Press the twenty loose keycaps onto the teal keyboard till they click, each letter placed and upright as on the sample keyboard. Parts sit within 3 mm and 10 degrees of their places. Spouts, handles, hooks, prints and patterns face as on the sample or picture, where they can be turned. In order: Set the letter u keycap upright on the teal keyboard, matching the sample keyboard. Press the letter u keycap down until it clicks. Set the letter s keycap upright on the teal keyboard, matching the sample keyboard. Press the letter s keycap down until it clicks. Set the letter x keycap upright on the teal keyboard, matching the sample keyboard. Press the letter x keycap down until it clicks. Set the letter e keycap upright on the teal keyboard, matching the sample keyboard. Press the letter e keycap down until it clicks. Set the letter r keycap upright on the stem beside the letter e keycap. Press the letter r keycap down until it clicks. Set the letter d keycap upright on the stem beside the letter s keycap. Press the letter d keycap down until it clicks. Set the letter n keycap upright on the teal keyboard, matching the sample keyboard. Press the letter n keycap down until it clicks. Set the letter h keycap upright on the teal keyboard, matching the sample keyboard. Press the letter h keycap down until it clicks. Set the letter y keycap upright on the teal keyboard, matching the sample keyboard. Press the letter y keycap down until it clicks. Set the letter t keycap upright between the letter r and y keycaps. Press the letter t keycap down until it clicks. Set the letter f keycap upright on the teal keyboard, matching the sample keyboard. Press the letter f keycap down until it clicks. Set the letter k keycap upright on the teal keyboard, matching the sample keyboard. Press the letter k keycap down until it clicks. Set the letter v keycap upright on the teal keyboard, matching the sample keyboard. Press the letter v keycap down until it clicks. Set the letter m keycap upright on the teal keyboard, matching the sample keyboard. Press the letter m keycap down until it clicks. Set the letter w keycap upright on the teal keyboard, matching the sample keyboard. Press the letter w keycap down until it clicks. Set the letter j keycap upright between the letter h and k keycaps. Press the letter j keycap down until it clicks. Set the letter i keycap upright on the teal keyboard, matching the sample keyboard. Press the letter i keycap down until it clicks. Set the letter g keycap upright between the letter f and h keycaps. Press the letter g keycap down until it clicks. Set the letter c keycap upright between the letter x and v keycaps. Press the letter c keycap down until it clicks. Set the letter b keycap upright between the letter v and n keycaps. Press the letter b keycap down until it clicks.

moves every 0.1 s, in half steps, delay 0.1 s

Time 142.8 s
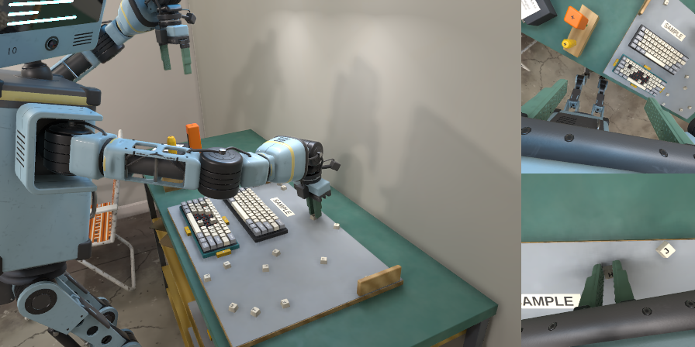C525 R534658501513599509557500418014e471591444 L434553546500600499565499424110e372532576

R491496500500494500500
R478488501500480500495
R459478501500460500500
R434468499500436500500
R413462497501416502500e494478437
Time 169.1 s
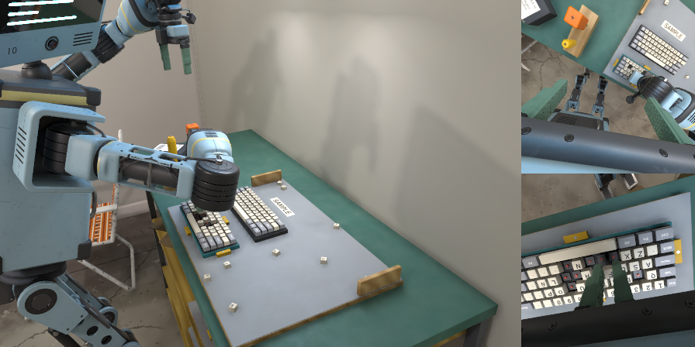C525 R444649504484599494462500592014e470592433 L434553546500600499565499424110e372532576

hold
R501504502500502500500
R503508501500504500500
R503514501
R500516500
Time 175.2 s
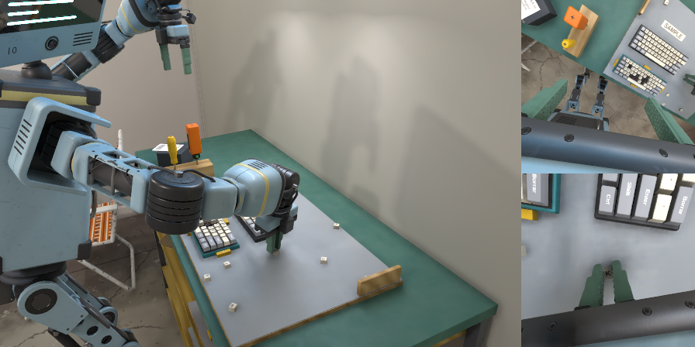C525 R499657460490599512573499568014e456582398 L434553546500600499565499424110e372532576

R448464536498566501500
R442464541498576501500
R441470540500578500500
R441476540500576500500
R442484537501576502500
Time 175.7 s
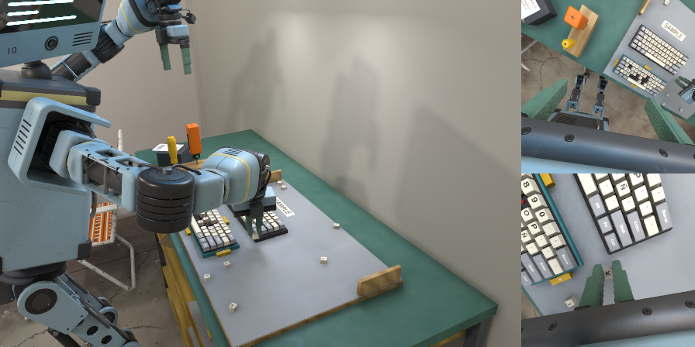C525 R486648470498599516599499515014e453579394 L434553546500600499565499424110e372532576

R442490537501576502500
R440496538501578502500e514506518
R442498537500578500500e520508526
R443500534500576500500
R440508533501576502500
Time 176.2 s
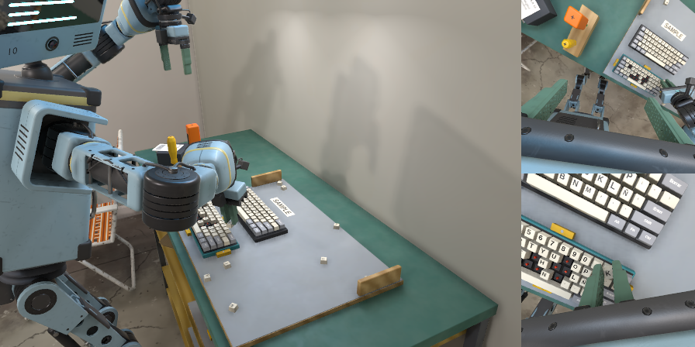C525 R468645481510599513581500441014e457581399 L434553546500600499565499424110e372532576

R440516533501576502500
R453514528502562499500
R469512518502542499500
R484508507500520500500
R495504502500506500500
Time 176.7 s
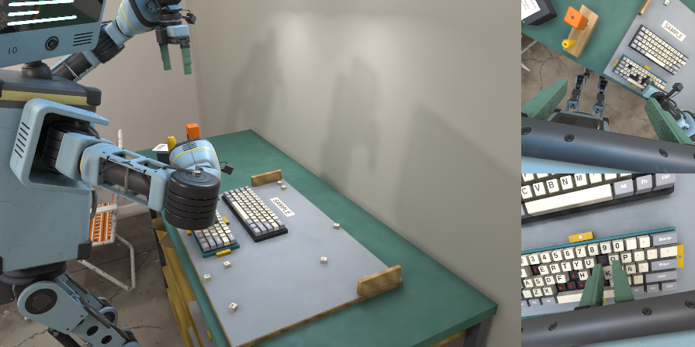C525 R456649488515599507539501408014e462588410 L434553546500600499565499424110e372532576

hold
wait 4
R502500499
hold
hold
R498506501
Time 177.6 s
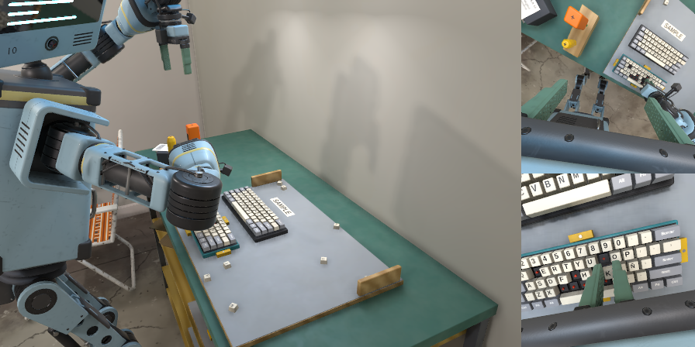C525 R456649488515599507538501408014e462588410 L434553546500600499565499424110e372532576

R498512501
R498514501
R500512500
R500508500
hold
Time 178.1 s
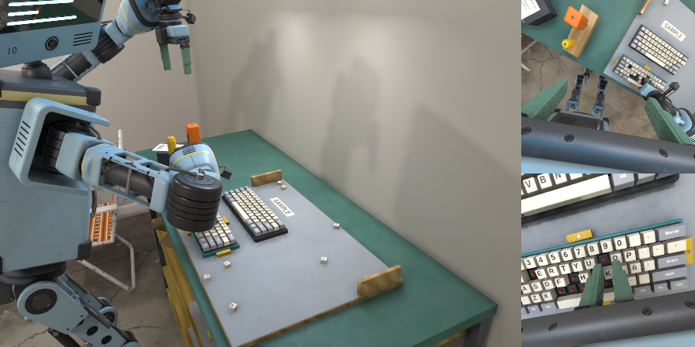C525 R456652488515599507538501408014e462589410 L434553546500600499565499424110e372532576

hold
R498500501500500500514
hold
hold
R501500497
hold
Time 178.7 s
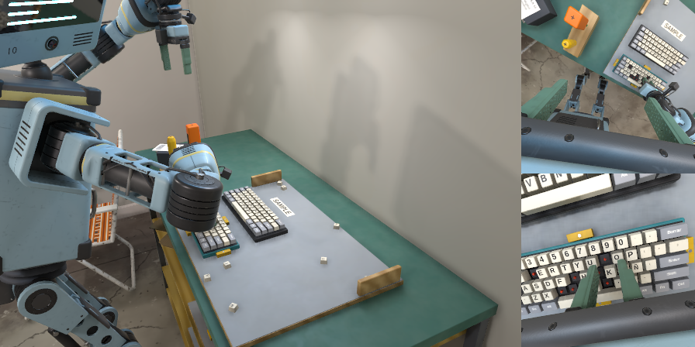C525 R455652488515599507538501408028e462589410 L434553546500600499565499424110e372532577

hold
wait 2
R498496505501500502500
R496492511503500503500
R492492521509500505500
R488496527513498505500
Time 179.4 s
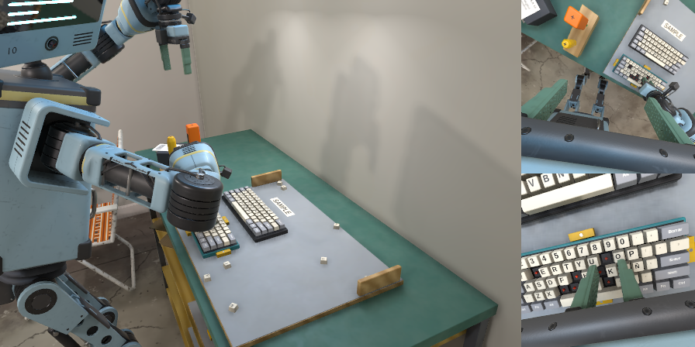C525 R455651489514599508538502408028e463589410 L434553546500600499565499424110e372532576

R493510519
R498522505
R499528498
R498538496501500502500
R498540496
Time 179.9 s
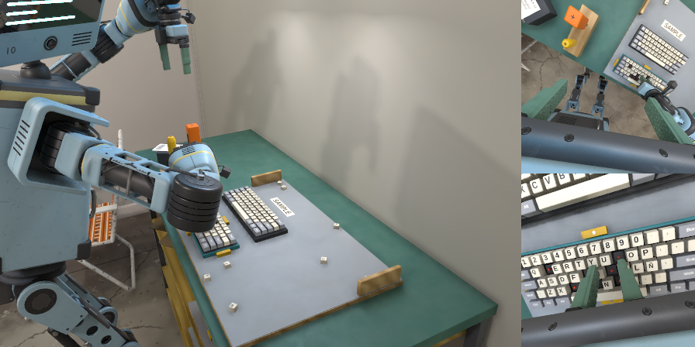C525 R454652493513598514539508408028e463590411 L434553546500600499565499424110e372532576

hold
hold
hold
R500516500
R499498498
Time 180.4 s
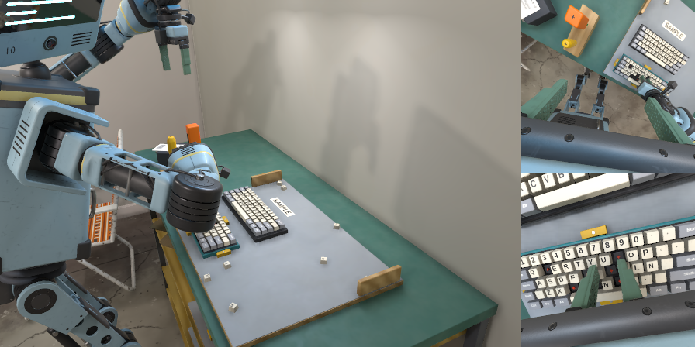C525 R453652493513598513539507408028e463591411 L434553546500600499565499424110e372532577

R502490486
R502486466502502499500
R505484438499504498500
R509486413497506499500
R514492390496506502500
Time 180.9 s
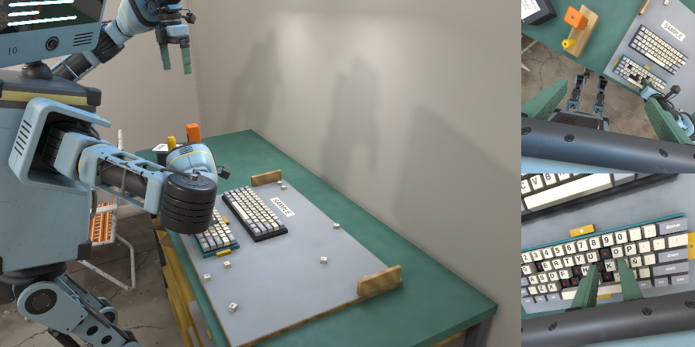C525 R454649486513598513538507408028e459586404 L434553546500600499565499424110e372532576

R514500380495506502500
R515502373495508502500
R514502375496508500500e400424424
R511510388495506498500e411442443
R509522404496506495500
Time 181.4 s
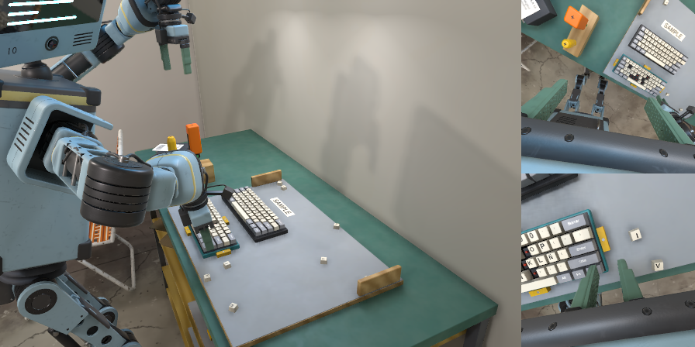C525 R458648450513599508531503405028e432563377 L434553546500600499565499424110e372532577

R509530428
R505536452497502499500
R503530477
R502520495
R501510502
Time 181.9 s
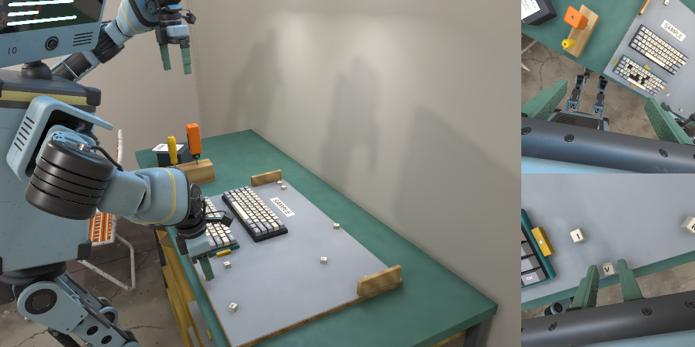C525 R459655436516599505529501404028e426558375 L434553546500600499565499424110e372532576

hold
hold
R500500500500500500482
hold
hold
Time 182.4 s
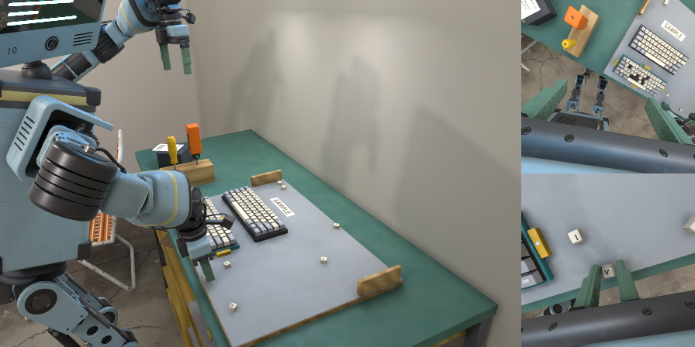C525 R459657436515599505529501404015e427559375 L434553546500600499565499424110e372532576

hold
R499500503
R496494515500500500496
R492484532500500500504
R486472557501498506500
R482464578499496512500
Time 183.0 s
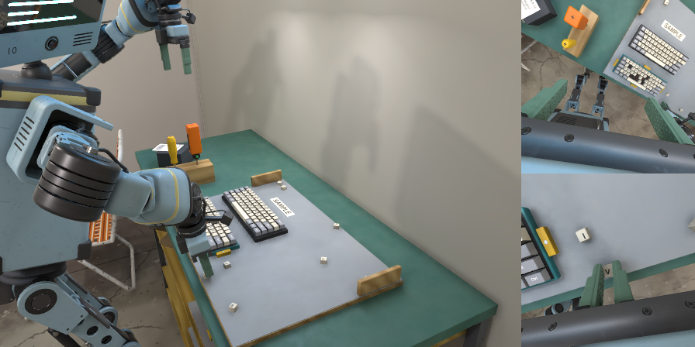C525 R458655440515599505529501404013e429560375 L434553546500600499565499424110e372532576

R476460598496494515500
R475460610495494513500
R473468615496494506500
R474478617497494497500
R474490617501494488500e584572618
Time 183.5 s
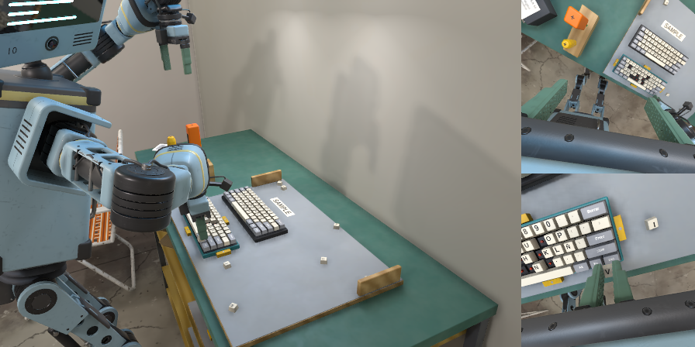C525 R452645466505600503533501406013e449575390 L434553546500600499565500424110e372532576

R473502615506496484500e568564623
R474514604506496489500e549556618
R478522589504496494500
R484520566504496498500
R488516542
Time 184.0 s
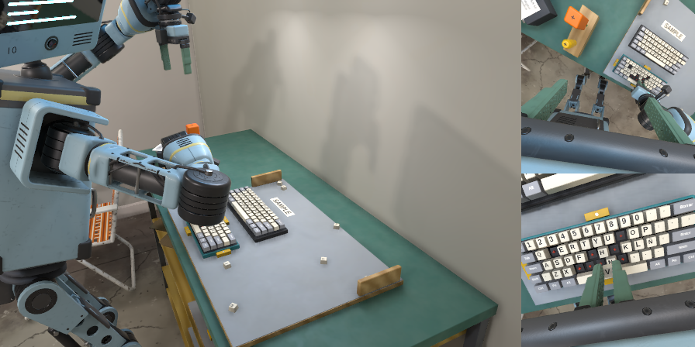C525 R446647496514599506537500407013e466593421 L434553546500600499565499424110e372532576

R495510518
R498504505
hold
R500500500
hold
R499508498500498500500
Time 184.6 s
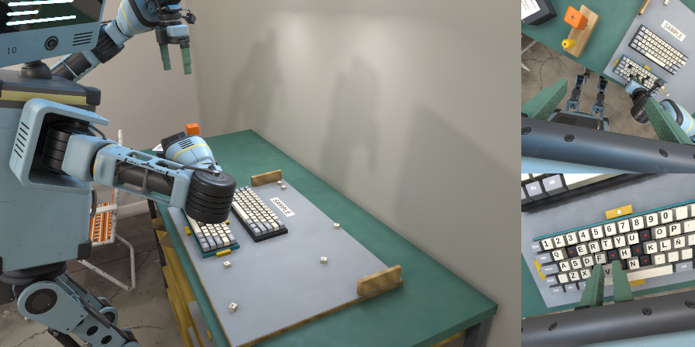C525 R445649501513599507538501407013e467596427 L434553546500600499565499424110e372532576

R499514498
R500516500
R500512500
R500508500
hold
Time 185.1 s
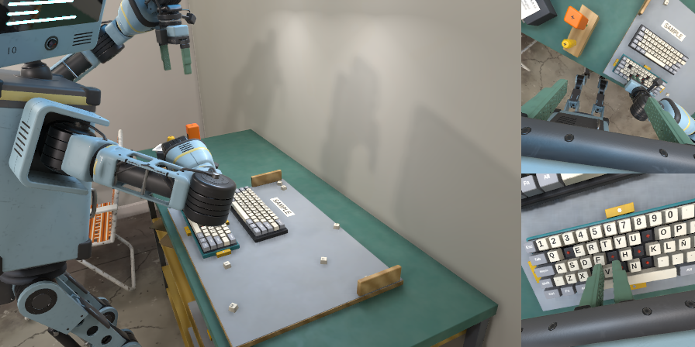C525 R444652501513599507539501408013e467597427 L434553546500600499565499424110e372532576

hold
R500500500500500500514
hold
hold
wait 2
R498494505
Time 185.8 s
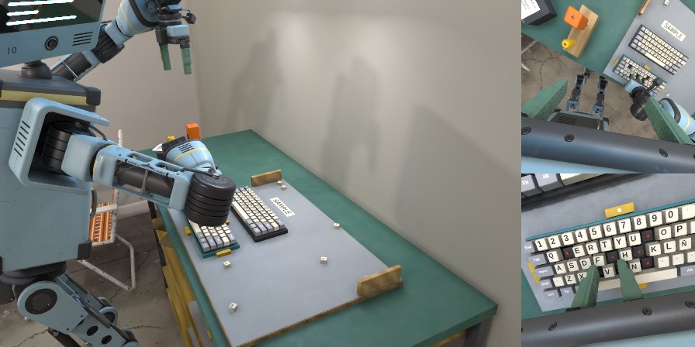C525 R444652501513599507539501408027e467597427 L434553546500600499565499424110e372532576

R497488512504498500500
R493490523509498505500
R491498528511498506500
R493512519
R498522505503500501500
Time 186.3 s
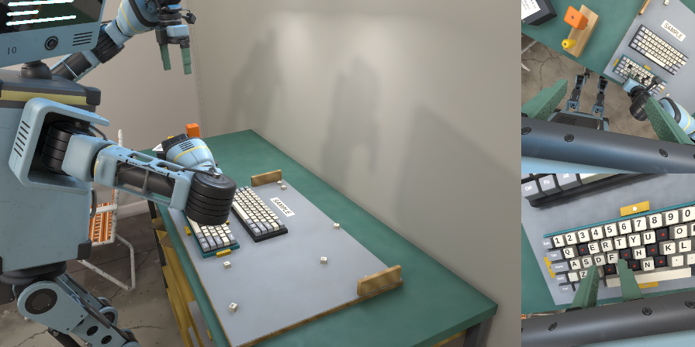C525 R443651506511599513540508409027e467598429 L434553546500600499565499424110e372532576

R501528497
R500538496
R502538495
hold
hold
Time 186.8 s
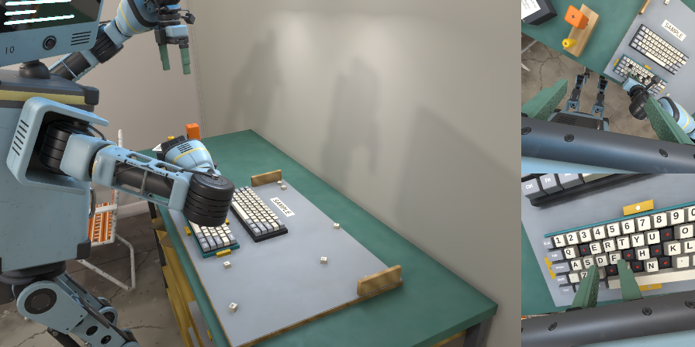C525 R443652506512598514540508409027e467599429 L434553546500600499565499424110e372532577

hold
R501516497
R501498497501498502500
R505490487503490501500
R512486468503478501500
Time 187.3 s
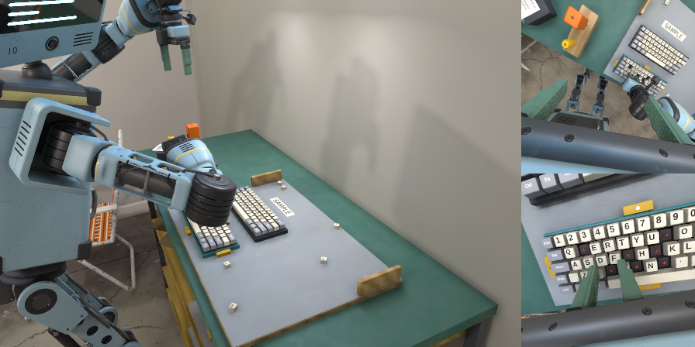C525 R443651505511599513543508410027e467598427 L435553547500600499565499424110e372532577

R519486441500460500500
R528488422497446499500
R533492408497436499500
R535498403497432499500
R533500402497432499500
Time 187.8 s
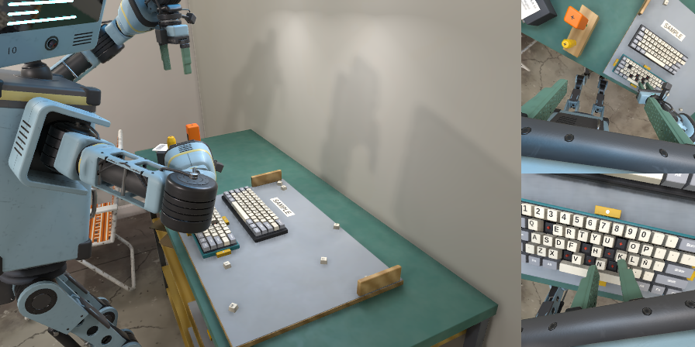C525 R450648487505599516577506437027e461587406 L434553546500600499565499424110e372532576

R532500405497434499500
R531500407497434499500
R531502407499434498500
R531502407499434498500e438456449
R531500407499436498500e443466460
